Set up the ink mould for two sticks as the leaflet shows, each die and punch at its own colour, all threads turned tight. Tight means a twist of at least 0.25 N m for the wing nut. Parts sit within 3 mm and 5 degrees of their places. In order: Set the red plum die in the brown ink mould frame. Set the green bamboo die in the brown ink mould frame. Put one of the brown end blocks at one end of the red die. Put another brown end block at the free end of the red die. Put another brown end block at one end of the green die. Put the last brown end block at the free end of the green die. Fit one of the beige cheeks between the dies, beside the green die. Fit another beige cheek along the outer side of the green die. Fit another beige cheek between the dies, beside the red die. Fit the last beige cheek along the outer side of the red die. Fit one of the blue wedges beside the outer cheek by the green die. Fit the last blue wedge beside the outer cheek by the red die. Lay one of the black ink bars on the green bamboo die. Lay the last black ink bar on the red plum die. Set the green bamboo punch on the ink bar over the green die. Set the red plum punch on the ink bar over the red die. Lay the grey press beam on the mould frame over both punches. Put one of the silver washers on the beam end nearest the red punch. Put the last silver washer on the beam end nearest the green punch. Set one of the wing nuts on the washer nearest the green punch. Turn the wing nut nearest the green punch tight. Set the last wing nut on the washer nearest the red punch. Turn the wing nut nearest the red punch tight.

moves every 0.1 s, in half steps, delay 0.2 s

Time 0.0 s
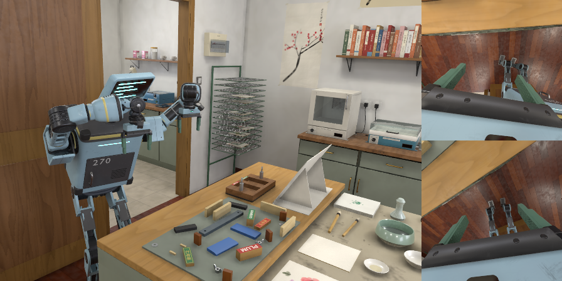C515 R422613610501600500419500441110e351573584 L476607690499600500419499441110e471572764

hold
R500494500e506510494 L500494500
R498478502e515518487 L498480502e494478504
R498460502498500498500e519514489 L498462502498500498500e490458507
R500446502e520502495 L498448502e488446507
R500442502e518492503 L498442502e486440503
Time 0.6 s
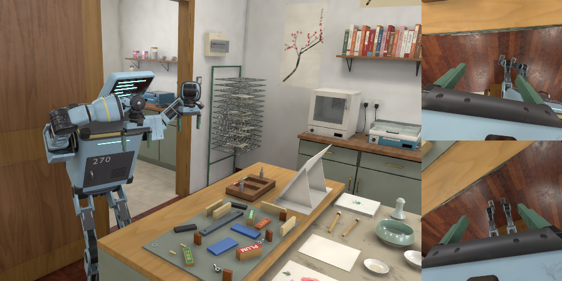C515 R421607610501600499419500441110e353576583 L476603690500600499419499441110e470568765

R500452502e512488505 L500452500e488444503
R500460500e510488505 L500460500e492448502
R500464498e510492507 L502464498e494448502
R502478498e508498508 L502474498e496450500
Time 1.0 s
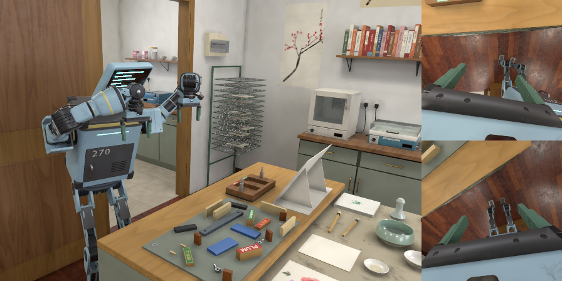C515 R421596610501600499419500441110e357573584 L476591691500600499419499441110e468555766

R504496498502500502500e504504504 L504492496502500502500e500464498
R502506498 Le504486496
L502504498
hold
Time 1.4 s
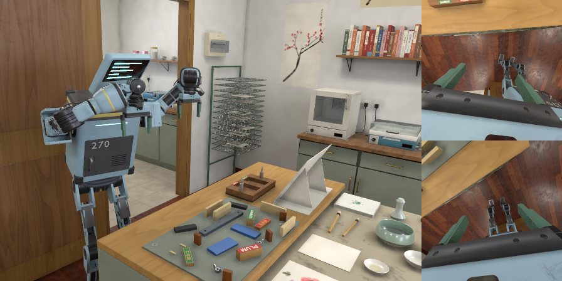C515 R422594610500600500419500441110e358574585 L477589690499600500419499441110e467547765

hold
hold
B501500503
B504500510
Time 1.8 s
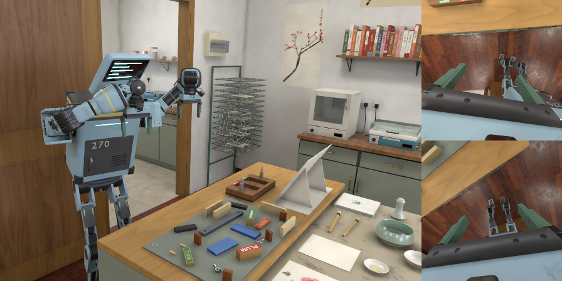C515 R422594610500600500419500441110e358573585 L476588690499600500419499441110e467548765

B507500518
R502500498 B510500527
B513501535
B516501542
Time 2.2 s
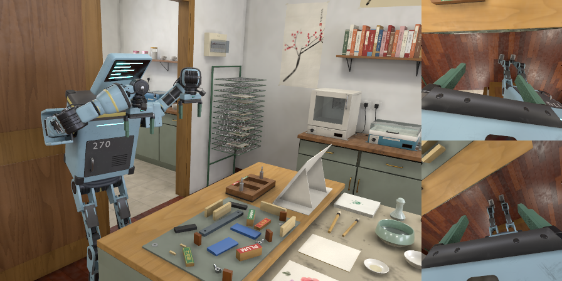C515 R428594611500600500422500437110e365573583 L478588694499600500422499437110e465548769

B518501549
B520501555
L500500500 B523501561
B525502567
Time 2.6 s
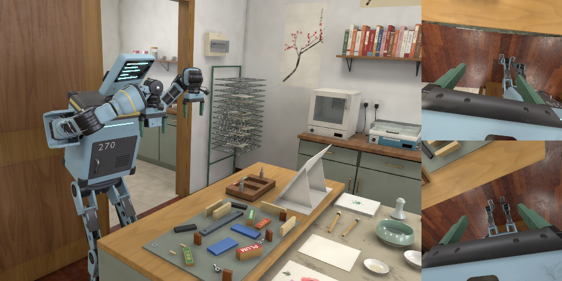C515 R444594617500600500432500426110e387573579 L482588706499600499432499427110e459548778

B526502571
B527502574
B529502578
B530503580
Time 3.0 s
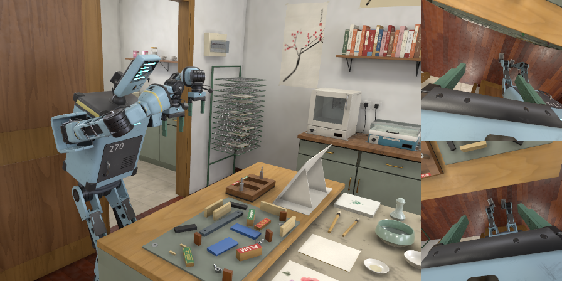C515 R467594629500600500450500414110e419573580 L485588724500600499449499414110e447548790

B530503582
B530503582
B530502582
B530502580
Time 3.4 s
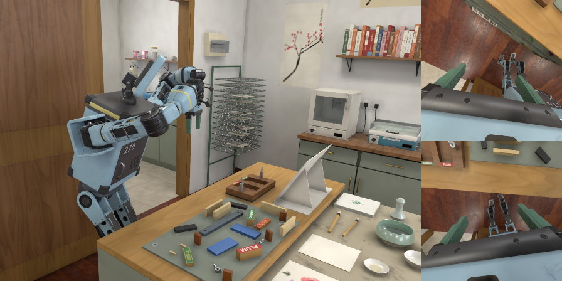C515 R490594649500600500473500404110e455573590 L484588746500600499472499404110e430548800

B529502578
B528502575
B526502571
B525502567
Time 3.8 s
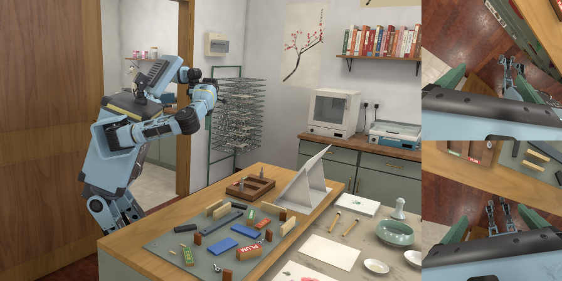C515 R506594673500600500496500400110e486573607 L477588765500600499496499400110e412548805

B523502562
B520501556
B518501549
B516501542
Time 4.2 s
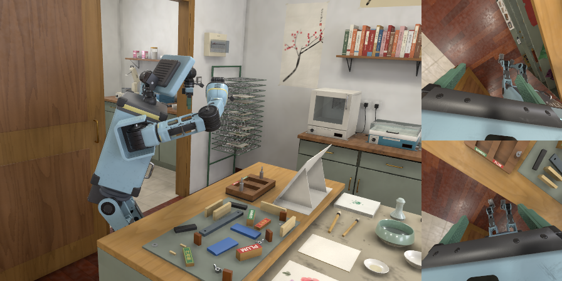C515 R515594695500600500516500401110e508573626 L469589780500600499515499401110e397548806

B513501535
B510500527
B507500519
B504500511
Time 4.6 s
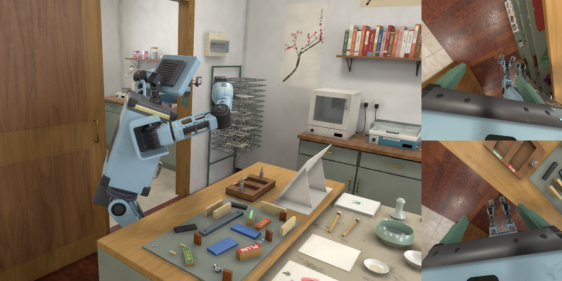C515 R518594708500600500526500404110e519573639 L463589787500600499526499403110e389548805

hold
hold
hold
hold
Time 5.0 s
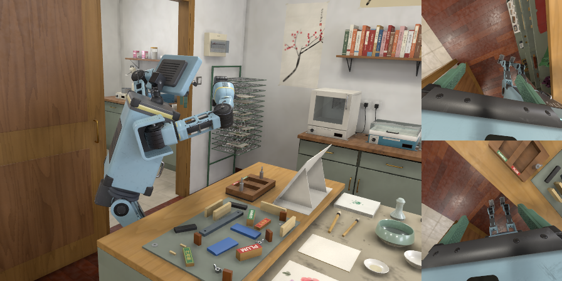C515 R518594710500600500528500404110e520573641 L461588788500600499528499404110e387548805

hold
R505508486500498500496e505498478
R514520465500496500479e508488456
R525534437500492500500e509484417
